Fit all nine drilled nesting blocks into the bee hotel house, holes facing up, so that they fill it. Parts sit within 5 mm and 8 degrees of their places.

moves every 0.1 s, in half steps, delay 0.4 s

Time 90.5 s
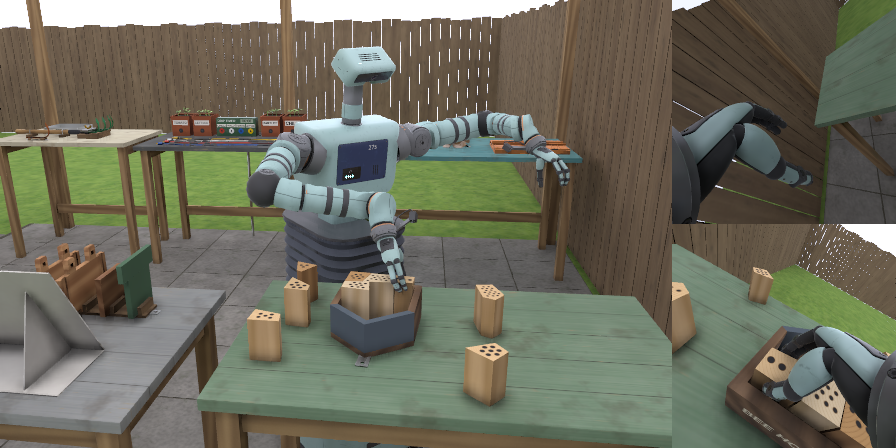C518 R539642575536593493481500402037t513514605i518563605m503565605e454589603 L660606672513597478451526583067t513501605i518421606m503421605e633575774

R499498502499500497500t500504500i500498500m500499500
R500496500t500499500i500501500m500501500
R498494499500500500500t500499500i500501500m500501500
R497484501501500503500t500499500i500502500m500502500
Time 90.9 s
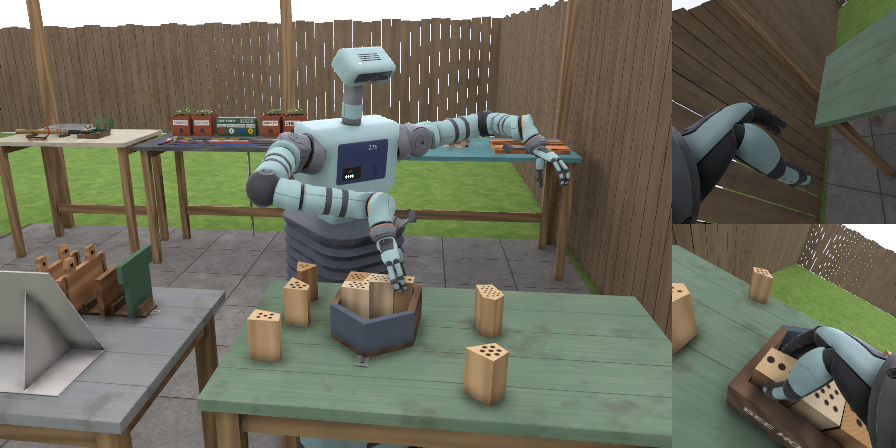C518 R539642576536593494481501402037t513514605i518563605m503565605e454589603 L660606672513597478451526583067t513501605i518421606m503421605e633575774

R496468505499500504500t500498500i500503500m500503500
R485432518494502511500t500494500i500506500m500506500
R472400530491502520500t500495500m500504500e503430497
R461402543487504529500t501497500
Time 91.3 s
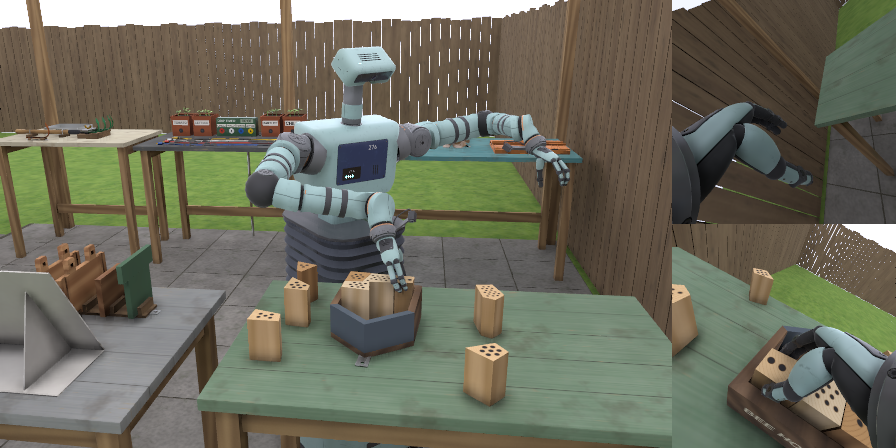C518 R539642575537593493481501402040t512512605i518564606m503566605e454589603 L660606672513597478451526583067t513501605i518421606m503421605e633575774

R456422550485506537500
R464456540489506532500
R475486527493504521500
R480498520495504515500
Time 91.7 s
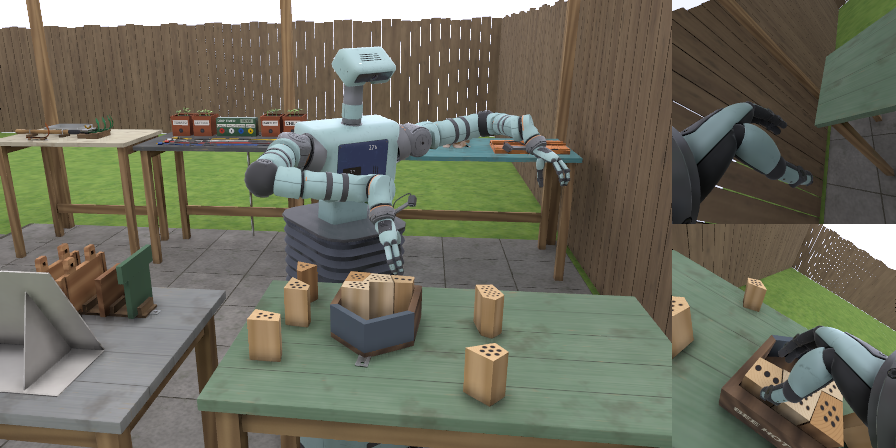C518 R537632578531595490480497402048t512509605i518569606m503570605e454579603 L660606672513597478451526583067t513501605i518421606m503421605e633575774

R490504528496500516500e541428510
R488504528496502516500e567356537
R484502522495504513500e581342559
R480496510497506509500e575370569
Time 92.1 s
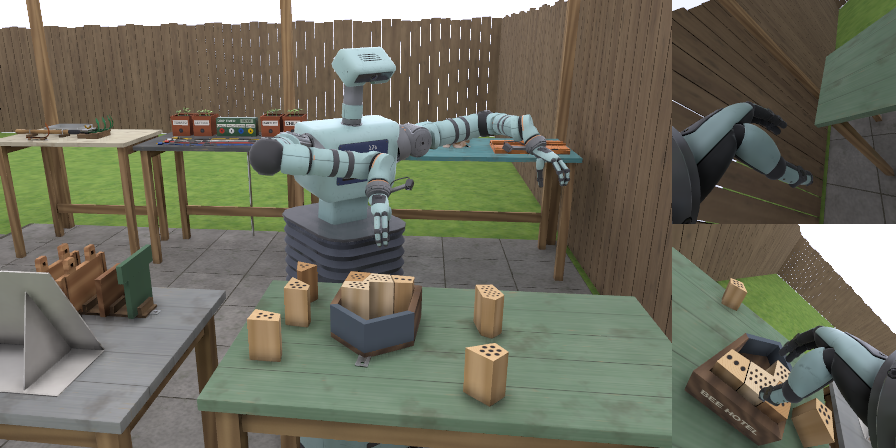C518 R528619587508598480479482404051t513507605i518571606m503571605e457568603 L660606672513597478451526583067t513501605i518421606m503421605e633575774

R483488500498506506500e546422549
Re517478517
hold
hold
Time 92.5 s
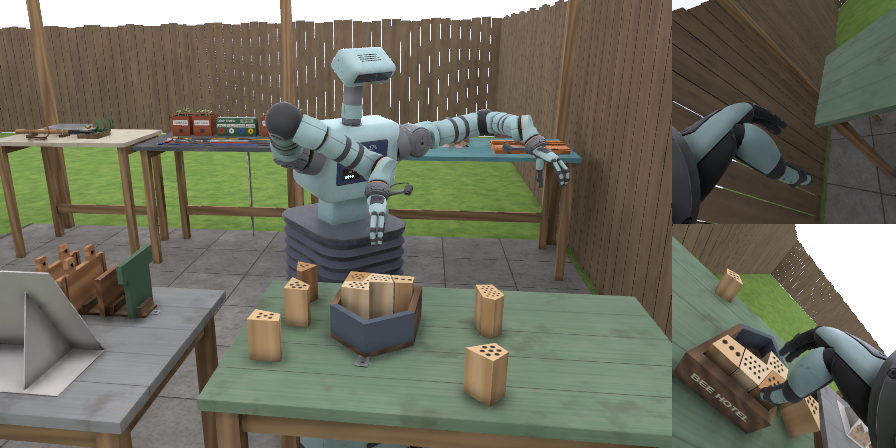C518 R526620591498597476480477405051t513507605i518571606m503571605e470544610 L659606672513597478451526583067t513501605i518421606m503421605e633574774

hold
hold
hold
R499496502
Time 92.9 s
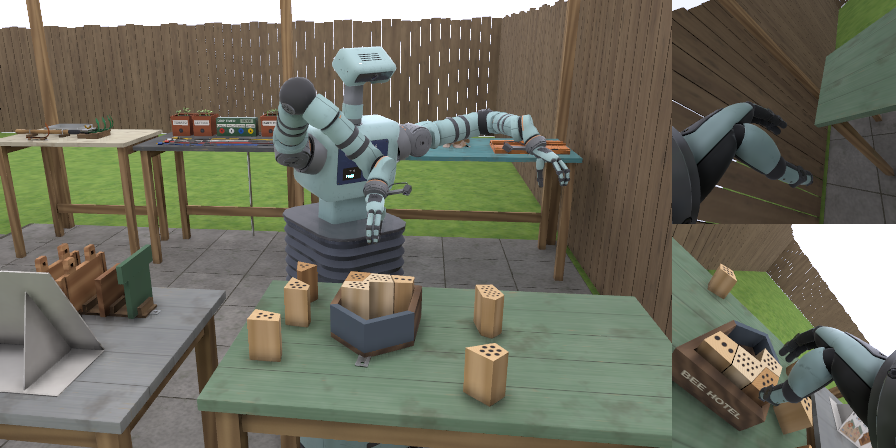C518 R523620592494597475478474406051t513507605i518571606m503571605e476534616 L660606672513597478451526583067t513501605i518421606m503421605e633574774

hold
hold
hold
hold
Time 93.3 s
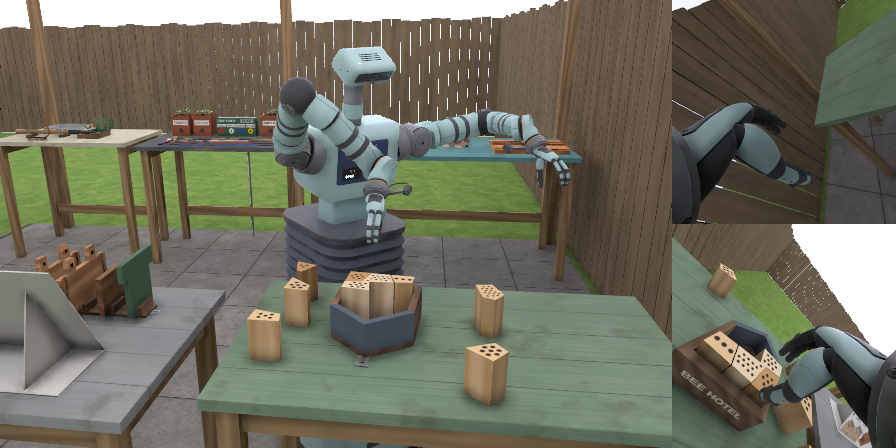C518 R524620592494597475478474406051t513507605i518571606m503571605e476534616 L660606672513597478451526583067t513501605i518421606m503421605e633574774

B500501498
B501502493
B502504486
B502507479
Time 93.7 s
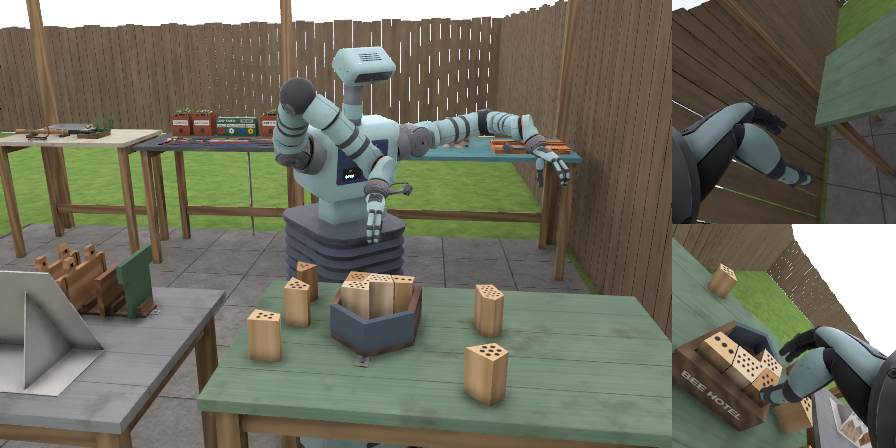C518 R524619592494597475478475406051t513507605i518571606m503571605e476534616 L660606672513597478451526583067t513501605i518421606m503421605e633574774

B503510472
B504512465
B504514458
B505516452
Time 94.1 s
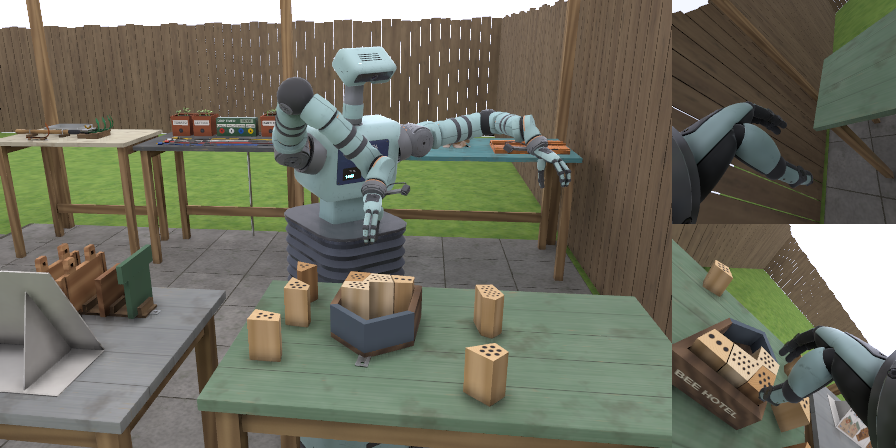C518 R521619592493597475475475407051t513507605i518571606m503571605e475534617 L659606667513597478454526585067t513501605i518421606m503421605e635574772

B506518446
R497498501 B507520440
B507521435
B508523432
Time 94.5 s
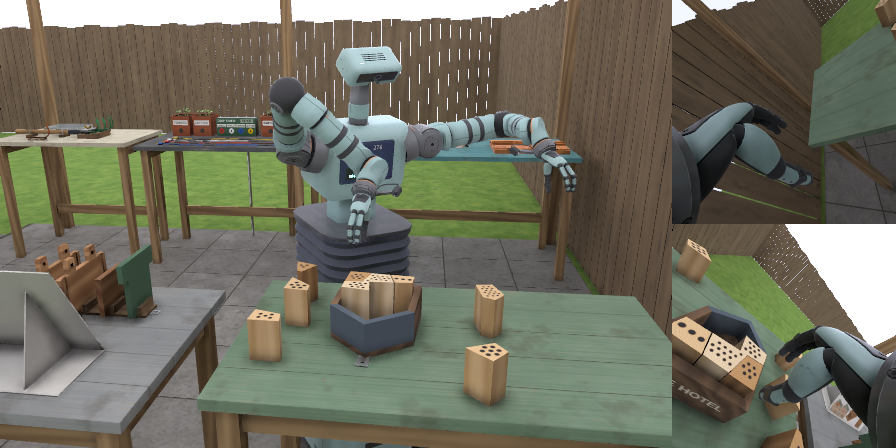C518 R513619592491597476466475409051t513507605i518571606m503571605e469534623 L658606654510597477462526589067t513501605i518421606m503421605e645574759

B509524428
B509525425
B509526422
B509526420
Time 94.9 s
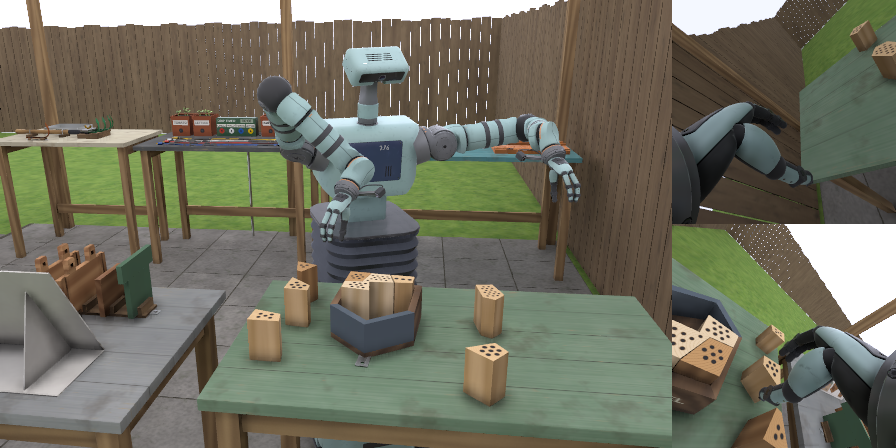C518 R496619596486597479448475419051t513507605i518571606m503571605e460534633 L651606626505597475481526595067t513501605i518421606m503421605e658574735

B510526419
B510527418
B510527418
B510527419
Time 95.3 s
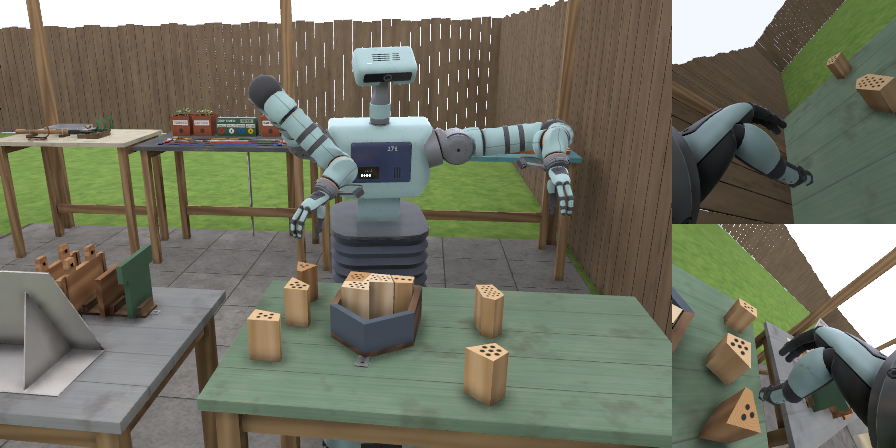C518 R479619604482597482430475433051t513507605i518571606m503571605e453534648 L636606597499597474504526597067t513501605i518421606m503421605e669574702

B510526421
B509525423
B508525425
B508524429
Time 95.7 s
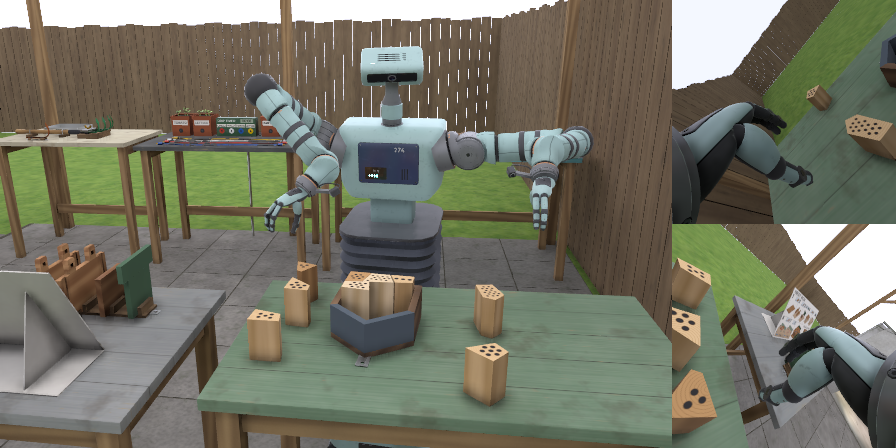C518 R462619616478597488416475453051t513507605i518571606m503571605e448534666 L613606570493597475528526592067t513501605i518421606m503421605e671574664

B508522433
B507521437
B507519443
B506517448
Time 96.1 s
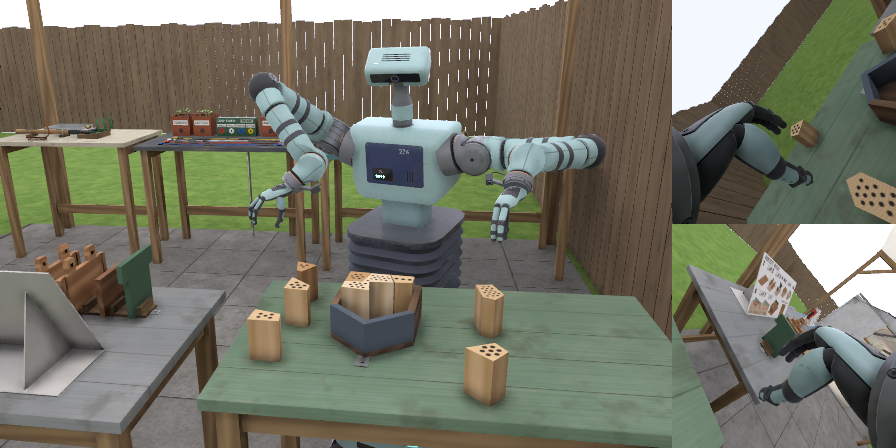C518 R451620630476597493408475471051t513507605i518571606m503571605e448534684 L589606553488597477547526584067t513501605i518421606m503421605e664574628

B505515454
B504513460
B504511467
B503509474
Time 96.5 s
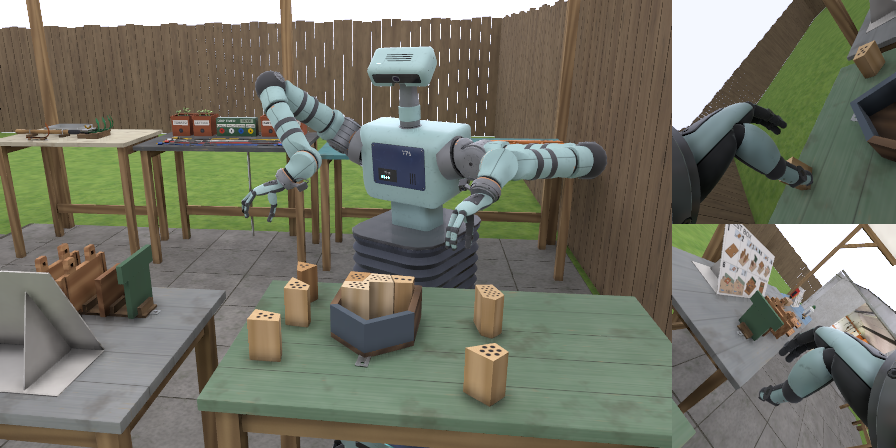C518 R444619646475597498404474492051t513507605i518571606m503571605e452534697 L562606541483597481564526572067t513501605i518421606m503421605e653574601

B502507481
B501504488
hold
hold
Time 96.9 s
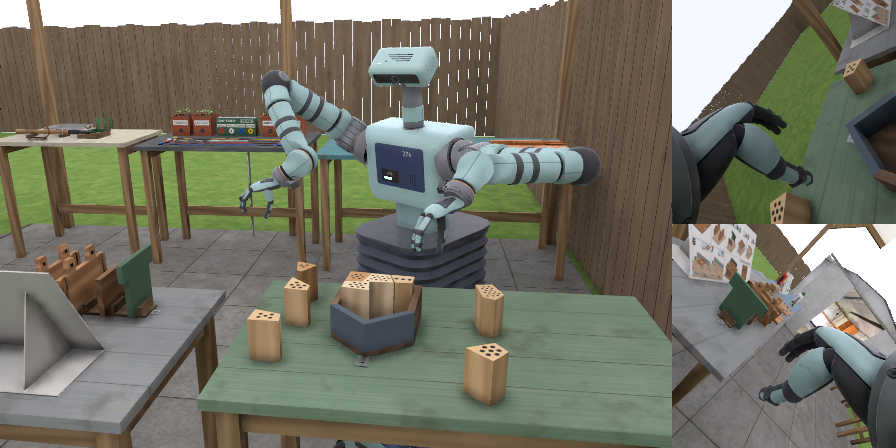C518 R441619655475597501403475503051t513507605i518571606m503571605e455534706 L546606537481597483572526564067t513501605i518421606m503421605e642574585

hold
hold
hold
L497494509500508500500t500503500i500497500m500496500
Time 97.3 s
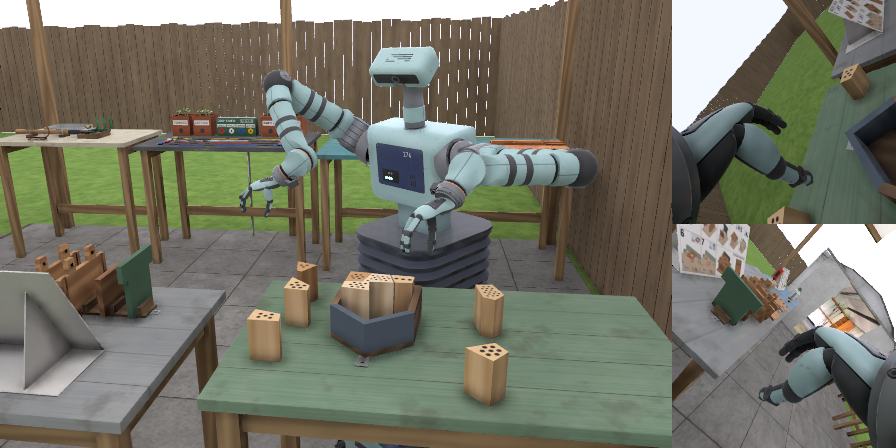C518 R440619657475597502404474506051t513507605i518571606m503571605e457534709 L542606537481597483574526562067t513501605i518421606m503421605e638574580

L486490521499518497500t500504500i500496500
L469484538496540494500t500503500
L455480554497560490500e473510480
L445478563495570490500e455544465
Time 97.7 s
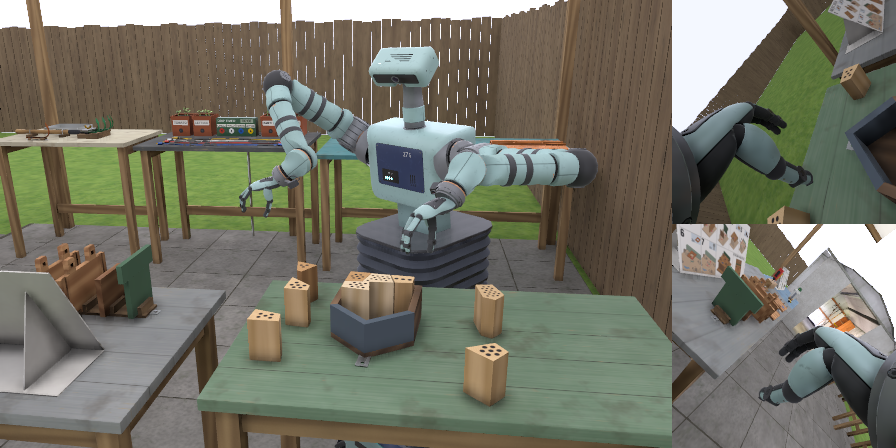C518 R440619657475597502403475506051t513507605i518571606m503571605e457534708 L542606537480597483574526562068t513501605i518420606m503421605e639574580

L439480569493576491500
L438484571492580493500
L438490571491580495500
L438494573489578496500
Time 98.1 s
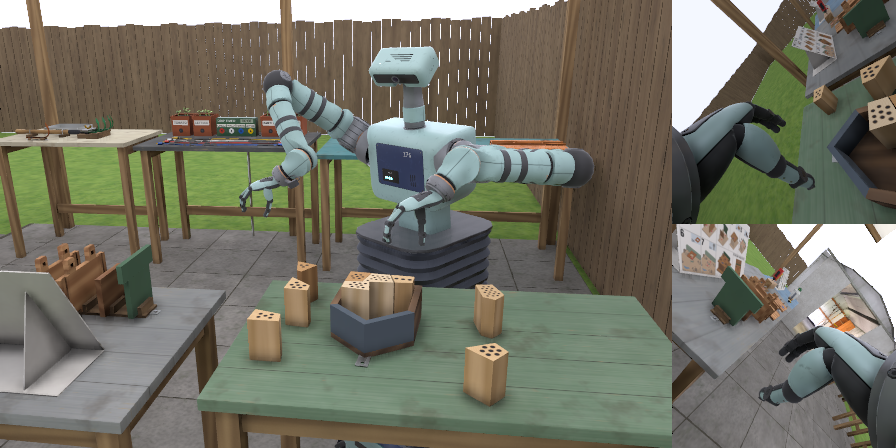C518 R440619657475597502404474506051t513507605i518571606m503571605e456534708 L535604544481597487590523538075t513505605i518417606m503417605e635573578

L438496571489578496500
L438496571490578499500
L441496570489578500500
L441498570489578502500
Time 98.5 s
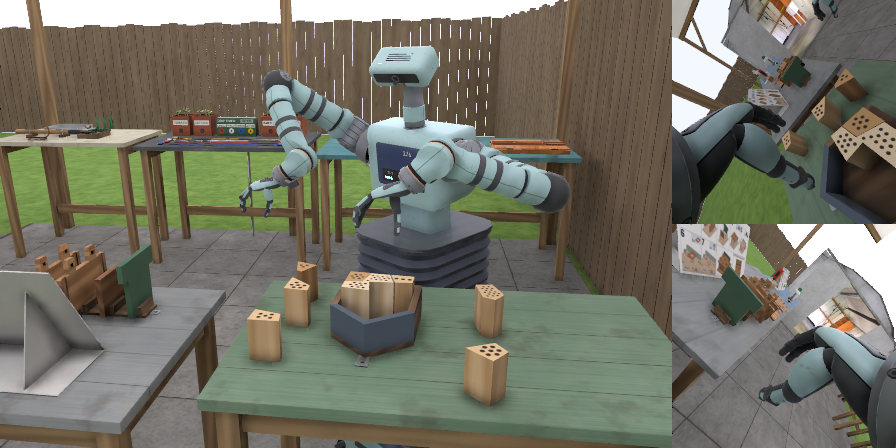C518 R440619657474597502404474506051t513507605i518571606m503571605e457534708 L520601561480598493595517473075t513505605i518417606m503417605e620585570

L441502570490576505500
L441526568489576507500
L441554568490578509500
L441584568492578510500
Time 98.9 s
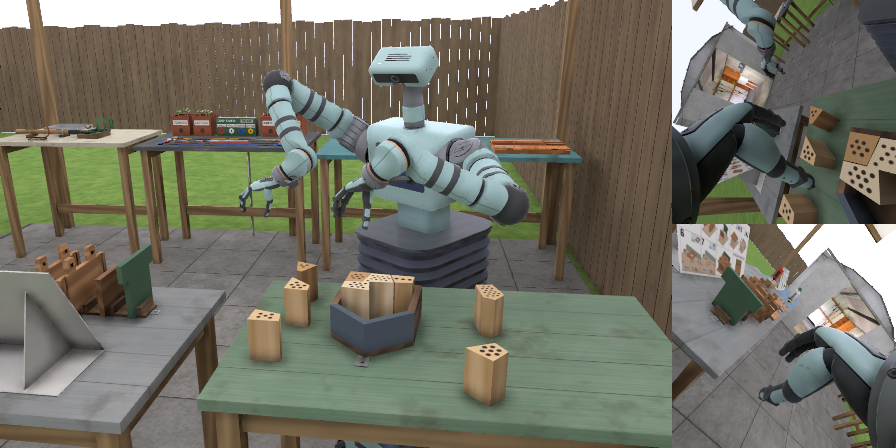C518 R440619657475597502404474506051t513507605i518571606m503571605e457534708 L506601576478598496562511422075t513505605i518417606m503417605e596591565

L442606566492576510500
L445612563494574511500e404554561
L449604558496568511500
L465572543497546508500
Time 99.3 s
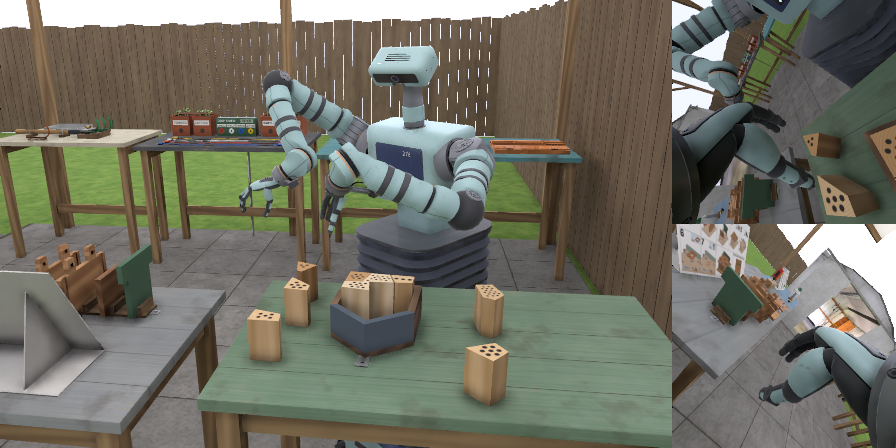C518 R440619657475597502404474506051t513507605i518571606m503571605e457534708 L493610591473596505505506400075t513505605i518417606m503417605e573595568

L483536524496524505500
L495514509497510503500
hold
hold
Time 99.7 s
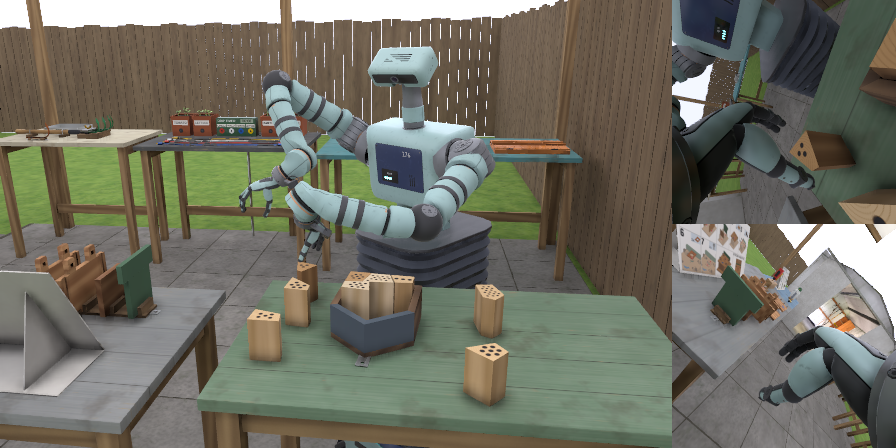C518 R440620657475597502403475506051t513507605i518571606m503571605e457534708 L481634605471594517453502412075t513505605i518417606m503417605e552606581

hold
hold
hold
L504496501
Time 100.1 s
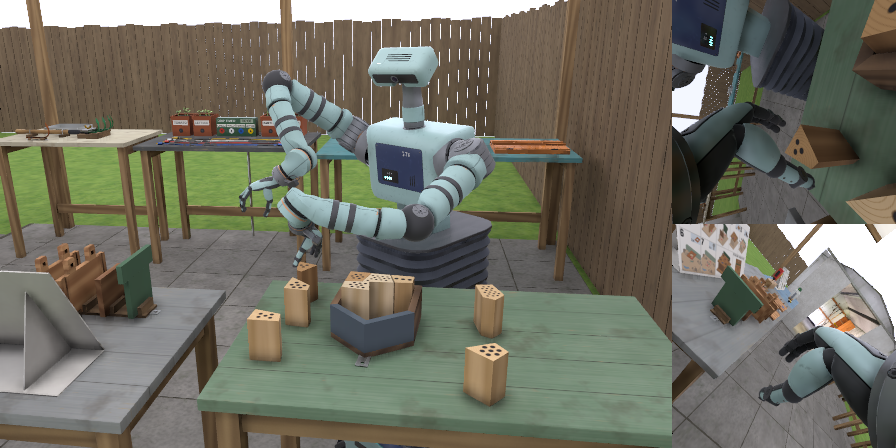C518 R440619658475597502403475506051t513507605i518571606m503571605e457534708 L479637607471594518447500415075t513505605i518417606m503417605e547607585

hold
L504498499
hold
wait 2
L501502503t500496500i500504500m500505500
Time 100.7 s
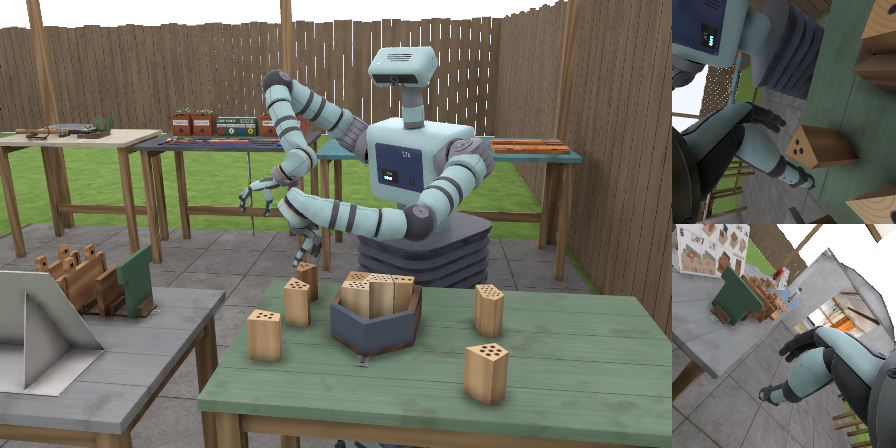C518 R440620658475597502403475506051t513507605i518571606m503571605e457534708 L479637606471594518447500415075t513505605i518417606m503417605e548607585

L501512503
L501526503t500496500i500504500m500505500
L502534501t500500499i500499500m500501500
L502530501t500495500i500503500m500502500
L502518501t500499500i500501500m500501500
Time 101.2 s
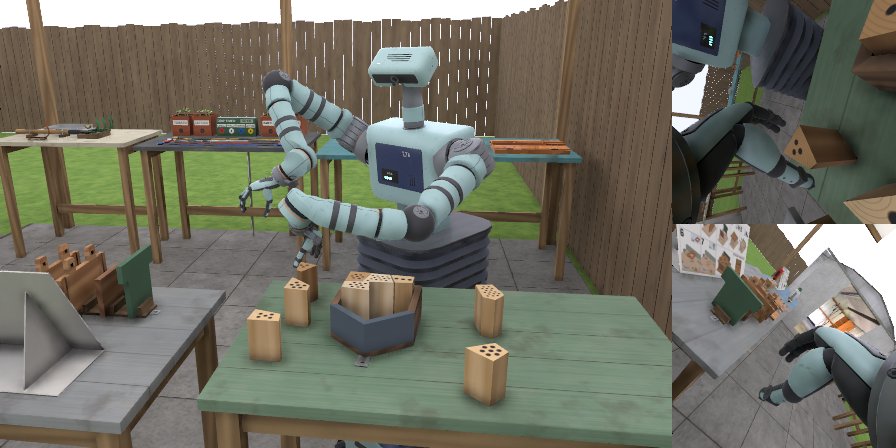C518 R440619658475597502403475506051t513507605i518571606m503571605e457534708 L479638606471594518447500415073t513504605i518418606m503418605e548607585

L504506501t500496501m500502500
L504500501t500501500i500501500m501500500
Lm500499500
Lt500501500m500499500
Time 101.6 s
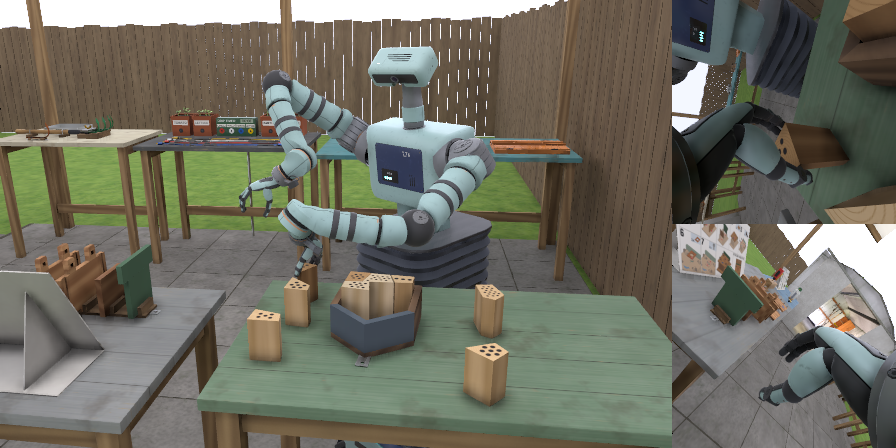C518 R440620658475597502403475506051t513507605i518571606m503571605e457534708 L479644606471594518447500415067t513500604i518420606m503422605e548611587

Lt500499500i500501500m500503500
Lt500496500i500504500m500505500
Lm500505500
Lt500496500i500504500m500505500
Lt500496500i500504500m500505500
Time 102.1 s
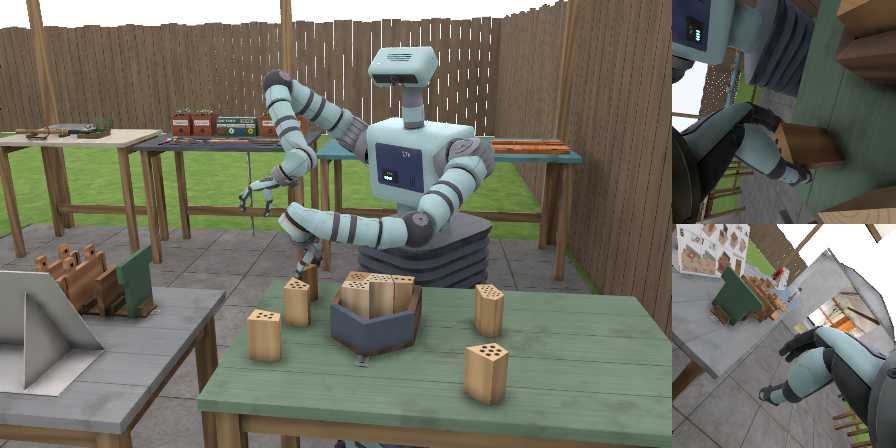C518 R440619658475597502403475506051t513507605i518571606m503571605e457534708 L479646606471594518447500415063t513499605i517423606m504423605e548612587

Lt500496500m500505500
Lt500501500i500504500m500499500
Lt500497500i500501500m500501500
Lt500491500i500504500m500503499
